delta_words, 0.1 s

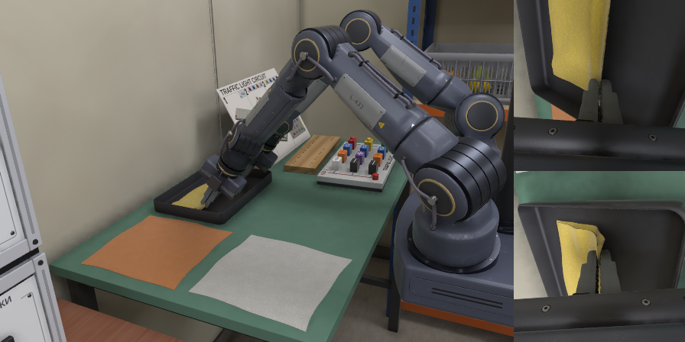R -69 517 1282, -52 82 25, 73 58 -36, 3. L -155 518 1111, -52 82 26, 73 58 -36, 2. Base. Camera 550, -2 37 93, 100 4 0

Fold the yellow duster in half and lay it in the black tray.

R right 5 down 1 near 1 tipaway 0 open 1 L right 3 near 3 tipaway 0 close 1 B500500500
